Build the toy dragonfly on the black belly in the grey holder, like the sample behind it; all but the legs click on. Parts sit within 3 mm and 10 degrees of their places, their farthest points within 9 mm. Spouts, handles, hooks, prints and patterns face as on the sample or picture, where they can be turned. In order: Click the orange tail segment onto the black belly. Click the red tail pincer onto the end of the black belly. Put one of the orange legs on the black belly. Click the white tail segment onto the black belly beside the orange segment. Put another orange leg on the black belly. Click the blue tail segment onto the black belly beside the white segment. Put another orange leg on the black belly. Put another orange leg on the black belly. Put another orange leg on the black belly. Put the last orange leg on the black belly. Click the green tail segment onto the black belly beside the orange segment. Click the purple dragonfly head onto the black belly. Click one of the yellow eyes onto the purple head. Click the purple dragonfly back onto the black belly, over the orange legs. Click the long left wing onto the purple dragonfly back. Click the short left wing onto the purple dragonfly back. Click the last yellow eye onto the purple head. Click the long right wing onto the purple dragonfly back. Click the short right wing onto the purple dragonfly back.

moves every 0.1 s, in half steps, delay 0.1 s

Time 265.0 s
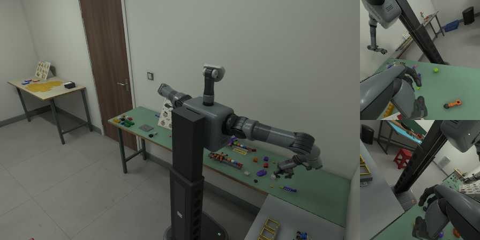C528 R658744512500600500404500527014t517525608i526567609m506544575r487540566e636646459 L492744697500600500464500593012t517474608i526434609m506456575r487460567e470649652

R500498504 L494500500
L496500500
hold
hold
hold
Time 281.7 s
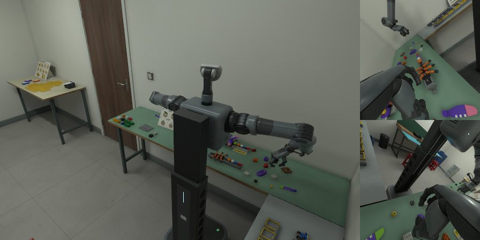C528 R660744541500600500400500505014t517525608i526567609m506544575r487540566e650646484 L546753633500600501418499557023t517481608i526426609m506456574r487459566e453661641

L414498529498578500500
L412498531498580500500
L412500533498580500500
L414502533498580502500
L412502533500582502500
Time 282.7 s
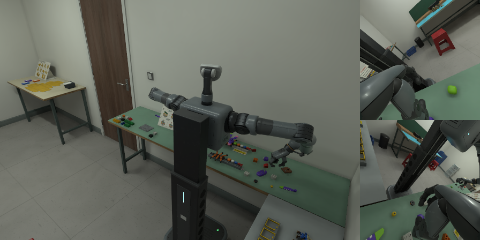C528 R660744541500600500400500505014t517525608i526567609m506544575r487540566e650646484 L500754649501600500547499588023t517481608i526426609m506456574r487459566e452654641

L430562527502564502500
L450582519502548502500
L472582508500528500500e514548504
L488568504500512500500e514538504
L496544502
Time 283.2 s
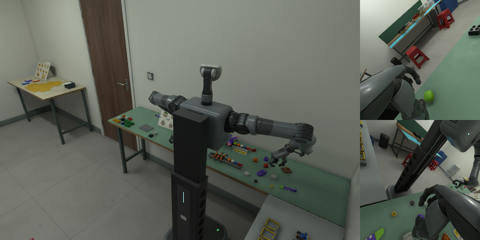C528 R660744541500600500400500505014t517525608i526567609m506544575r487540566e650646484 L486772653501600499580500560023t517481607i526426609m506456574r487459566e452661641

L498522498502502500500
L500508498
hold
hold
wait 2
L498510498500496502500
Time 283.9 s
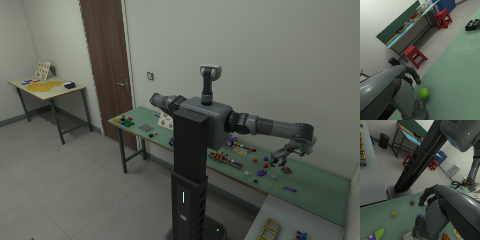C528 R660744541500600500400500505014t517525608i526567609m506544575r487540566e650646484 L486776653501600500581499559023t517481608i526426609m506456574r487459566e454665641

L498520496500492502500
L500518498
L500510500
L500508500
L500510500
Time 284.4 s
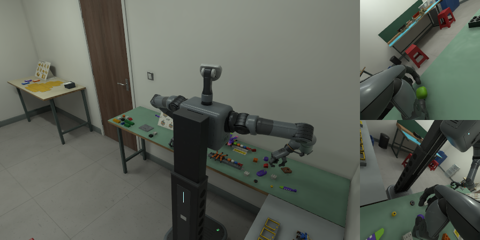C528 R660744541500600500400500505014t517525608i526567609m506544575r487540566e650646484 L486779653500600500579500562023t517481607i526426609m506456574r487459566e455668641

L500510500
L500510500
hold
hold
L500506500498500500500i500500501
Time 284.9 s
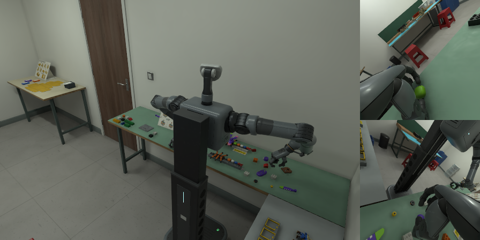C528 R660744540500600500400500505014t517525608i526567609m506544575r487540566e650646484 L486781653500600501579500562023t517481607i526426608m506456574r487459566e455669641

hold
Lt500501501
L500504500t500498501i500502501
L500498500t500496501i500505501
L500492500
L500492500t500496500i500505500
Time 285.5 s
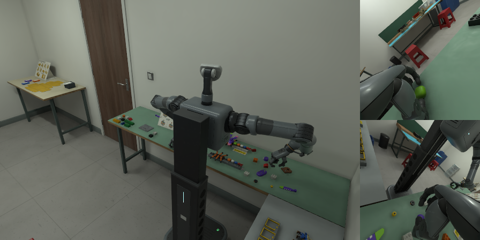C528 R660744541500600500400500505014t517525608i526567609m506544575r487540566e650646484 L486780653499600500579501562018t517478608i526430609m506456574r487459566e455669641

Li500505500
Li500505500
Lt500498500i500505500
Lt500497500i500505500
Lt500501500i500501500
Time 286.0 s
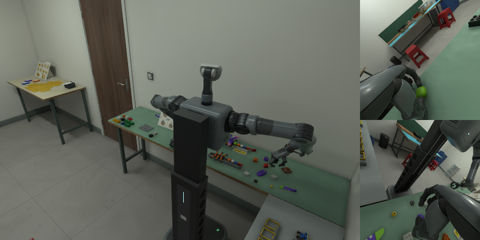C528 R660744540500600500400500505014t517525608i526567609m506544575r487540566e650646484 L486780653500600500579501562013t517475608i526436609m506456574r487459566e455668641

Lt500498499i500503498m500500499r500500499
L500500500i500503497m500500498r500500498
Lt501495499i500505498m500500497r500500497
Lm500500497r500500497
L500496500t501495498i500506498m500500497r500500497
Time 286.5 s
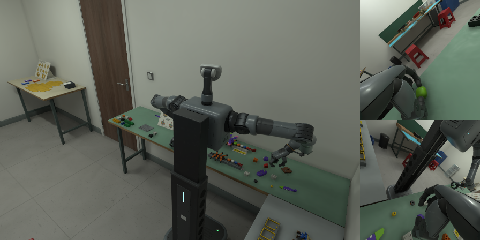C528 R660744541500600500400500505014t517525608i526567609m506544575r487540566e650646484 L486780653500600500579501562012t517474608i525436609m506456572r487459564e455668641

L500472500i499507497m500500497r500500497
L502444498t500493497i499508496m500500497
L512416492500498500500
L530400484500496500500t500492497i499509496m500500497r500499498
L560408467500492500500
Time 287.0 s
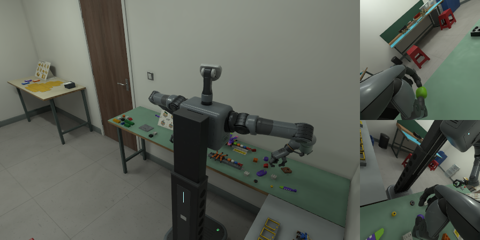C528 R660744541500600500400500505014t517525608i526567609m506544575r487540566e650646484 L489763651500600500578500563011t517474608i525436609m506456568r487459560e451657641

L587428453500488502500t501491496i499511495m500500497r500499498
L607456443500484502500
L619482437500482500500t502490496m500499498r500499498
L623496434498482500500e566562531
L621498434500484500500e576566527
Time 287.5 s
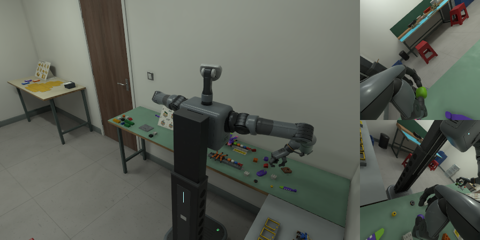C528 R660744541500600500400500505014t517525608i526567609m506544575r487540566e650646484 L517753636499600500568500573012t517474608i525436610m506455564r487458558e462665646

L623498434500484500500e580570519
L621500432500482498500e586564513
L619500433500482498500
L621500434500484498500
L621498434500484498500
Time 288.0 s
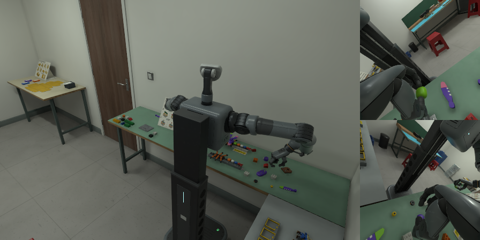C528 R660744541500600500400500505014t517525608i526567609m506544575r487540566e650646484 L547753620499600500557501582012t517474608i525436610m506455564r486457557e480679649

L621500434500482498500
L619506435500482498500
L615514437502484498500
L597534447502486498500
L571552459500488498500
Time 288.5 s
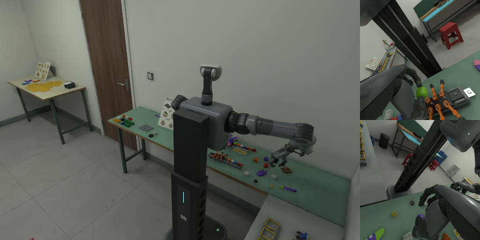C528 R660744541500600500400500505014t517525608i526567609m506544575r487540566e650646484 L579755603499600500544501590012t517474608i525436610m506455564r486457557e509690644

L542558477
L518554492
L504538500
L498518500
L498506502
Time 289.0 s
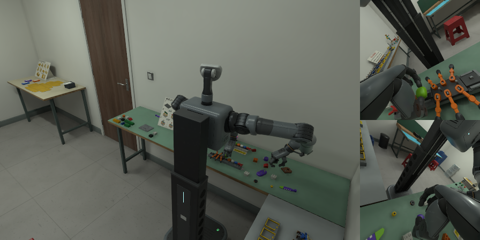C528 R660744541500600500400500505014t517525608i526567609m506544575r487540566e650646484 L587768599499600500540500592012t517474608i525436610m506455564r486457557e520696637

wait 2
L500500500
L500502500500498500500
L500506504500494500500
L502508506500492500500
L502510504
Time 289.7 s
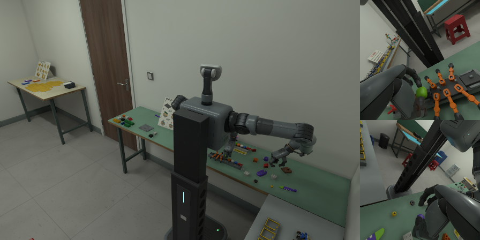C528 R660744541500600500400500505014t517525608i526567609m506544575r487540566e650646484 L587769599500600500538500592012t517474608i525436610m506455564r486457557e519696637

L500508498
L500508494
L502506494
L500506498
L500506500
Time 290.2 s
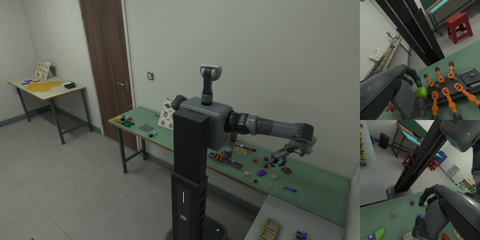C528 R660744541500600500400500505014t517525608i526567609m506544575r487540566e650646484 L588771599499600500536500593012t517474608i525436610m506455564r486457557e519697636

L500506502
hold
hold
L500500500
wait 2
Lt501495498i500506498
Lt501500500i500501500
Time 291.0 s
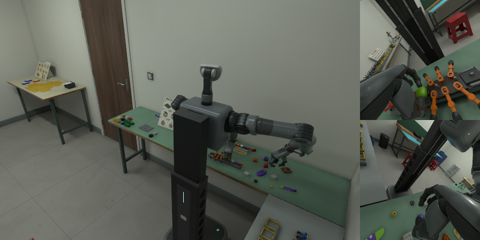C528 R660744541500600500400500505014t517525608i526567609m506544575r487540566e650646484 L588772599500600500536500593012t517474608i525436610m506455564r486457557e519698635

Lt500501500i500499500
Lt500502500i500498500
Lt499503500i500497500
Lt500504500i501497500
Lt500505499i501493499m500501504r500501503
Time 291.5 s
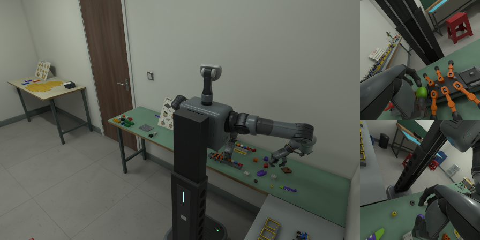C528 R660744541500600500400500505014t517525608i526567609m506544575r487540566e650646484 L588772599500600500536500593015t517476608i526434610m506455564r486457557e519698635

Lt500502499m500501507r500501505
Li500496499m500502508r500501505
Lm500500506r500501505
Lm500500504r500501505
L500498500
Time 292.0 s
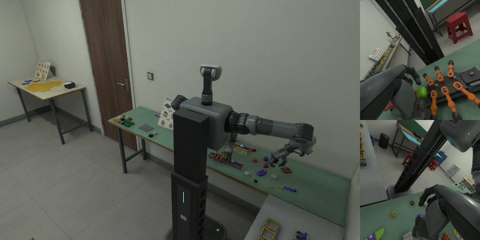C528 R660744541500600500400500505014t517525608i526567609m506544575r487540566e650646484 L588772599500600500536500593020t517479607i526428609m506457572r487459563e520698635

L500494500m500500502
L498490500
L498486500
L500484500
L500486500
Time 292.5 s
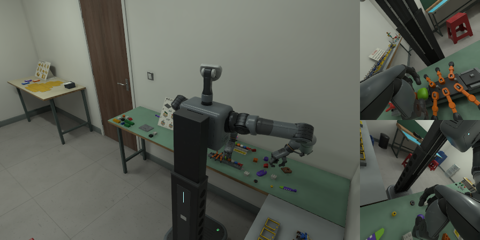C528 R660744541500600500400500505014t517525608i526567609m506544575r487540566e650646484 L587771599500600500536500593020t517479607i526428609m506457575r487460566e519697636

hold
hold
hold
Lt500495500i499505500
hold
hold
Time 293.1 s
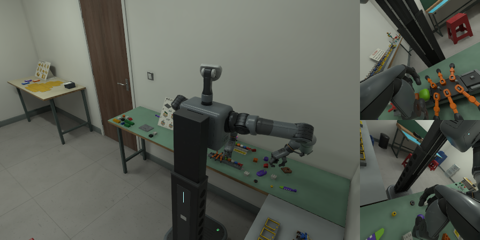C528 R660744541500600500400500505014t517525608i526567609m506544575r487540566e650646484 L588769599500600500536500593018t517477607i526430609m506456575r487460566e519697636

Li499505500
Li499505500
Lt500499500i499505500
Lt500497500i499505500
Lt500496500i499505500
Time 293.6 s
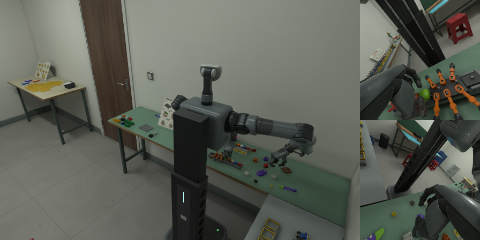C528 R660744541500600500400500505014t517525608i526567609m506544575r487540566e650646484 L587769599500600500536500593010t517474608i525438609m506456575r487460566e519697636

Lt500496500i499505500
Lt500496500i499505500
Lt500497500i499505500
Lt500497500i499505500
Lt500496500i499505500
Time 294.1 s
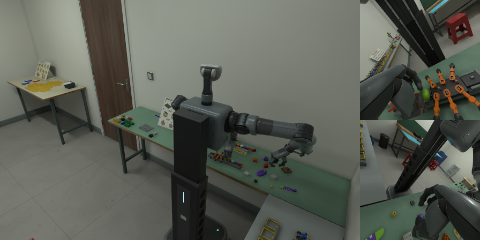C528 R660744541500600500400500505014t517525608i526567609m506544575r487540566e650646484 L587769599500600500536500593001t517468608i525445609m506456575r487460566e519697636

Lt500496500
Lt500495500
Lt500495500
Lt500495500
Lt500495500
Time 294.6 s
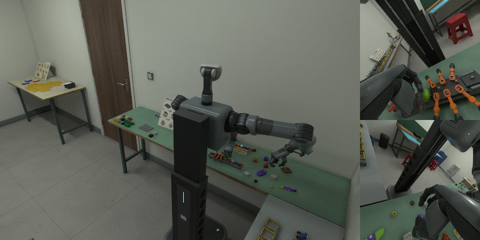C528 R660744541500600500400500505014t517525608i526567609m506544575r487540566e650646484 L588769599500600500536500593000t517462608i524449609m506456575r487460566e519697636

Lt500499499i500502499
Lt501498498i500503498m500500498r500500499
Lm500500497r500500497
hold
Lm500500497r500500497
Lm500500497r500499498
